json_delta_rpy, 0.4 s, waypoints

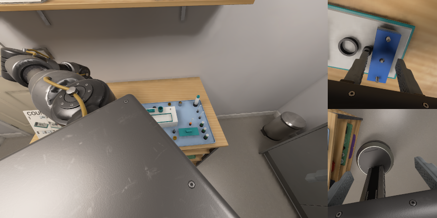R 408 -206 393, 0 0 -100, 0 -100 0, 110. L 67 758 60, 0 0 -100, 85 -52 0, 49. Base. Head 52 54. Camera 96 58 732, 37 46 -81, 78 -62 0

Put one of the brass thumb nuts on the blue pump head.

{"right": {"position": {"x": -0.2, "y": -1.1, "z": -0.1}}, "left": {"position": {"x": 21.8, "y": -15.4, "z": 53.2}, "grip": 0.33}, "base": {"forward": 0.1, "left": 0.0, "turn_left": 0.0}, "head": {"pan": -0.1, "tilt": 0.0}}
